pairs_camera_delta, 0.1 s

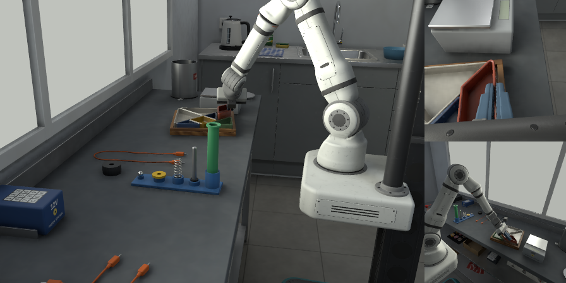R 73 -137 1764, -1 37 93, 100 2 1, 3. Base. Camera 546, 2 -94 -34

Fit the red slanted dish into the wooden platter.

position x=+1 y=+11 z=+4 grip=-3 | base forward=+0 left=+0 turn_left=+0.0
